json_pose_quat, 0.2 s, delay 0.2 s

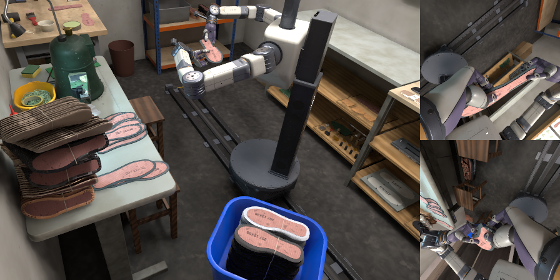R 506 -49 925, -41 91 1, 12 7 -99, 0, tips 15 38 124, 21 54 125, 4 52 125, -12 48 121, -27 50 110. L 438 50 912, -43 -89 12, -14 20 97, 1, tips 15 -36 125, 21 -51 126, 4 -53 125, -13 -49 122, -28 -51 110. Base. Camera -294 1535 1706, 31 -69 -65, -89 -46 6
{"right": {"position": [0.506, -0.049, 0.925], "rotation": [0.705, -0.674, -0.196, 0.103], "gripper": 0.000, "thumb": [0.015, 0.038, 0.124], "index": [0.021, 0.054, 0.125], "middle": [0.004, 0.052, 0.125], "ring": [-0.012, 0.048, 0.121], "little": [-0.027, 0.050, 0.110]}, "left": {"position": [0.438, 0.050, 0.912], "rotation": [0.743, 0.627, -0.218, -0.088], "gripper": 0.001, "thumb": [0.015, -0.036, 0.125], "index": [0.021, -0.051, 0.126], "middle": [0.004, -0.053, 0.125], "ring": [-0.013, -0.049, 0.122], "little": [-0.028, -0.051, 0.110]}, "base": [0.000, 0.000, 0.000]}

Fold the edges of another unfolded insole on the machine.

{"right": {"position": [0.506, -0.050, 0.925], "thumb": [0.015, 0.051, 0.119], "index": [0.021, 0.046, 0.122], "middle": [0.004, 0.050, 0.124], "ring": [-0.012, 0.045, 0.120], "little": [-0.027, 0.051, 0.110]}, "left": {"gripper": 0.000, "thumb": [0.016, -0.054, 0.118], "index": [0.020, -0.042, 0.122], "middle": [0.004, -0.049, 0.123], "ring": [-0.012, -0.046, 0.121], "little": [-0.028, -0.049, 0.110]}}
